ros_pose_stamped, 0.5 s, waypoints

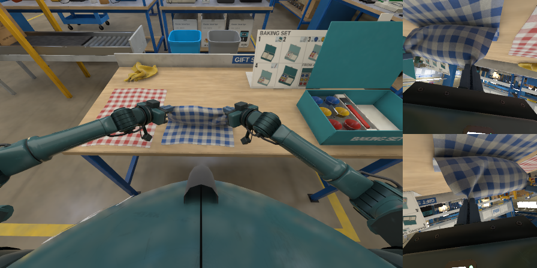R 565 -105 128, 80 41 -43, -46 89 1, 3. L 576 132 125, 76 -47 -45, 52 86 -2, 2. Base. Head 0 52. Camera 105 0 545, 62 0 -78, 0 -100 0
right_pose: {position: {x: 0.5652, y: -0.1054, z: 0.1276}, orientation: {x: -0.196, y: 0.824, z: 0.128, w: 0.516}}
right_gripper: {position: 0.0027}
left_pose: {position: {x: 0.5759, y: 0.1319, z: 0.1245}, orientation: {x: 0.224, y: 0.822, z: -0.149, w: 0.502}}
left_gripper: {position: 0.0024}
base: {forward: 0.0000, left: 0.0000, turn_left: 0.000}
head: {pan: -0.001, tilt: 0.899}

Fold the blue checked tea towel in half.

right_pose: {position: {x: 0.5384, y: -0.1083, z: 0.0985}, orientation: {x: -0.188, y: 0.782, z: 0.142, w: 0.577}}
right_gripper: {position: 0.0052}
left_pose: {position: {x: 0.5491, y: 0.1328, z: 0.0965}, orientation: {x: 0.219, y: 0.779, z: -0.170, w: 0.563}}
left_gripper: {position: 0.0000}
head: {pan: -0.004, tilt: 0.899}
